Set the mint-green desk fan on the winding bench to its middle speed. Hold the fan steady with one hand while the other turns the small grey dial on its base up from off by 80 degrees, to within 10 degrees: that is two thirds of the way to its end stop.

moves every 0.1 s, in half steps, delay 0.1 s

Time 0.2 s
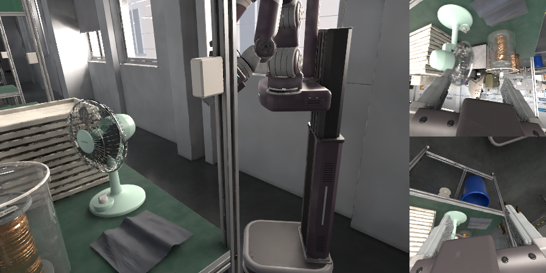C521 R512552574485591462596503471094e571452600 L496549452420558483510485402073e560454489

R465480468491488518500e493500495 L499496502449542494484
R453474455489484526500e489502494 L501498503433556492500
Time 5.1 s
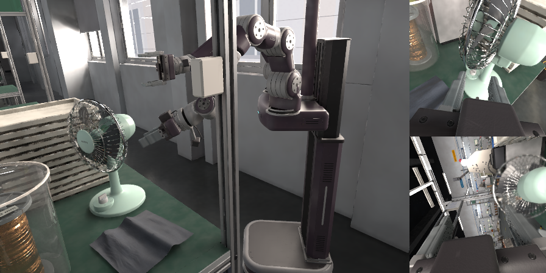C521 R439531505425500434500600500094e539503574 L446579451411544509509500600042e533501475

R501542503e498546499 L502542501e499548497
R501542503e496546499 L504542501e499546497
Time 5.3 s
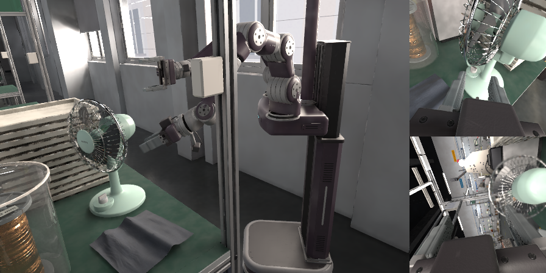C521 R439536505425500434500600500094e539507574 L446584451411544509510500600042e533506475

R504540501e498544499 L504538501e499544497
R504538501e498542499 L501536503e500542500
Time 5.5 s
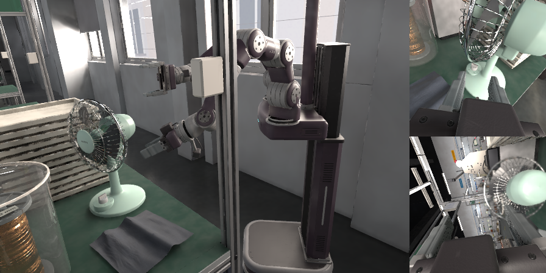C521 R439541505425500434500600500094e539512574 L446589451411544509510500600042e533511475

R504538501e498544499 L501538503e499544497
R503538503e498544499 L502538501e499544497
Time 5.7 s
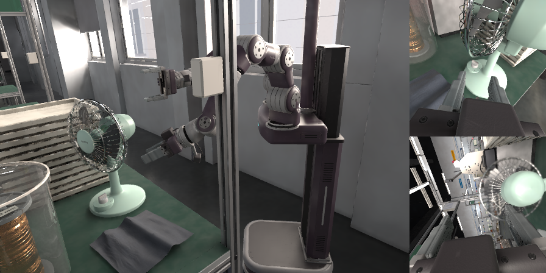C521 R439545505425500434500600500094e539517574 L446593451411544509509500600042e533515476

R503538503e498544499 L504540501e501544498
R504540501e498544499 L504540501e501544498
